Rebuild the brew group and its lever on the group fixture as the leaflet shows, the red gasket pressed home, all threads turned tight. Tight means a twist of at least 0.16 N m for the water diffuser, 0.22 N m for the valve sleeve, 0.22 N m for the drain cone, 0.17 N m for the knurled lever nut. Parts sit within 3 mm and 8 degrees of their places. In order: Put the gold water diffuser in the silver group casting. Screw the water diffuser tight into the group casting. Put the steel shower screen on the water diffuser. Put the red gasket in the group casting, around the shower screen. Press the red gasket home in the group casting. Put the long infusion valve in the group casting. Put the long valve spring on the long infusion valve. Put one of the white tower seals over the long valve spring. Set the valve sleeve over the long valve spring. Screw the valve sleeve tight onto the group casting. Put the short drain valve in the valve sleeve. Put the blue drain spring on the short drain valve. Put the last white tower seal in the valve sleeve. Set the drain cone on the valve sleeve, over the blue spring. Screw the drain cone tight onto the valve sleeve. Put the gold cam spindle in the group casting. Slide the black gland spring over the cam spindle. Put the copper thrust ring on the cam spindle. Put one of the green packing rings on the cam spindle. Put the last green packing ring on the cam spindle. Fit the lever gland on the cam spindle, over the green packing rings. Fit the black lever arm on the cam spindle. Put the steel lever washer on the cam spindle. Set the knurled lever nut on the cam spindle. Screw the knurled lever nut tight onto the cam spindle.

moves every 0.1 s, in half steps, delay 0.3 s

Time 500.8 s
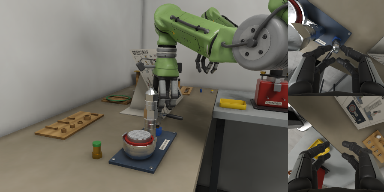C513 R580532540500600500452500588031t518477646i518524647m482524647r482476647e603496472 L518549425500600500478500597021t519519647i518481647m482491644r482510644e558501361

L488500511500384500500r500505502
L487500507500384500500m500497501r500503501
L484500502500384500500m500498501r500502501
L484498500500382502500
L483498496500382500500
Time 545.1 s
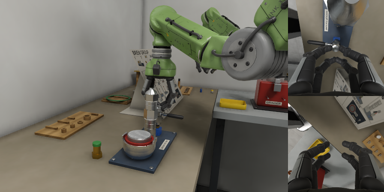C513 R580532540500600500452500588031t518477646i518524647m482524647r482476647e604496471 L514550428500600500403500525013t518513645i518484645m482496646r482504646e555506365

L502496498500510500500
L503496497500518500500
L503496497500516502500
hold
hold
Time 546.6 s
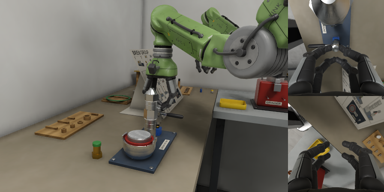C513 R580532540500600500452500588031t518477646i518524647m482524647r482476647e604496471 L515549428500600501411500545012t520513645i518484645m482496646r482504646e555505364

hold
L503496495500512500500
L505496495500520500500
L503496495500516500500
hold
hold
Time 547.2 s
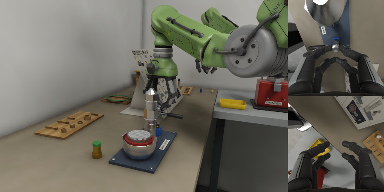C513 R580532540500600500452500588031t518477646i518524647m482524647r482476647e604496471 L515549428500600500414500551012t520513645i518484645m482496646r482504646e556504364

L503496495500512502500
L505496495500520502500
L503496495500516500500
L501496496500508500500
Lt497459468i501556445
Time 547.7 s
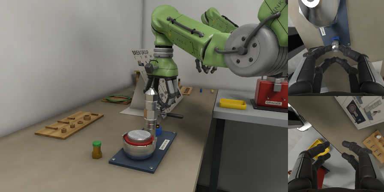C513 R580532540500600500452500588031t518477646i518524647m482524647r482476647e604496471 L516549428500600500419500558012t520513645i518484645m482496646r482504646e556504364

hold
Lt498473483i501547465
Lt501508499i501512494
Lt503523498i500485499
Lt503525497i500485499
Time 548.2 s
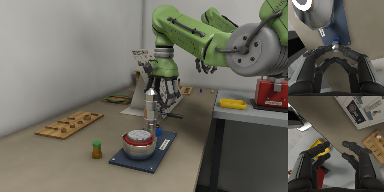C513 R580532540500600500452500588031t518477646i518524647m482524647r482476647e604496471 L516549427500600501423500563012t519513645i518484645m482496646r482504646e556504363

Lt502515499i500481501
Lt499495502i500494502
Lt497487503i500502502
L502500498t497488503i500505502
Li500505501
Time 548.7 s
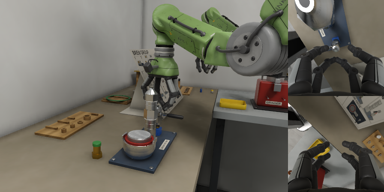C513 R580532540500600500452500588031t518477646i518524647m482524647r482476647e604496471 L516549427500600501423500564050t522538643i518472644m482496646r482504646e556503363

hold
hold
hold
hold
hold
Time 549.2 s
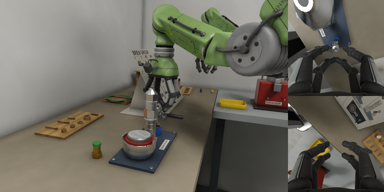C513 R580532540500600500452500588031t518477646i518524647m482524647r482476647e604496471 L516549427500600500423500564032t519524647i518476647m482496646r482504646e556504363

L502500498
L502502498
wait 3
L500488500t499499500i500501500m500532475r500468474e497504505
L500474500t499504500i500496500m500494497r500505497
L502454498t500510500i500490500m500468501r500532501
L503438495t500515500i500485500m500463502r500537502
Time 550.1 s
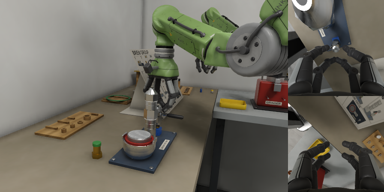C513 R580532540500600500452500588031t518477646i518524647m482524647r482476647e604496472 L516549427500600500423500564032t519524647i518476647m482496646r482504646e556504363

L502430498t500514500i500485500m500467502r500534502
L502432500r500517500
L500448498m500493500
L500466498t500502500m500498500
L500482498
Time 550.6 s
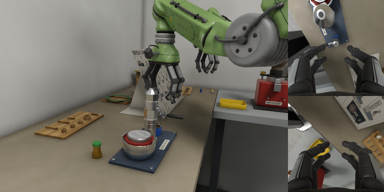C513 R580532540500600500452500588031t518477646i518524647m482524647r482476647e604496472 L516537427500600501423499564060t518538647i518462647m482462647r482537647e555498365

Lm500501500
Lr500499500
hold
hold
hold
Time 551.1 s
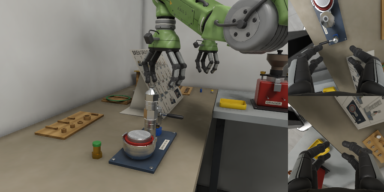C513 R580532540500600500452500588031t518477646i518524647m482524647r482476647e603496472 L516529428500600500423500564069t518543647i518457647m482456647r482544647e555493366

hold
hold
hold
hold
hold
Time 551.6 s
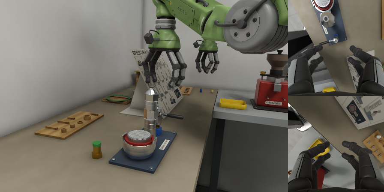C513 R580532540500600500452500588031t518477646i518524647m482524647r482476647e604496472 L516529427500600500423500564069t518543647i518457647m482456647r482543647e555493366

hold
hold
hold
hold
hold
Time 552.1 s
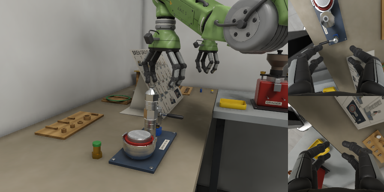C513 R580532540500600500452500588031t518477646i518524647m482524647r482476647e604496472 L516529427500600500423500564069t518543647i518457647m482456647r482543647e555493366

done
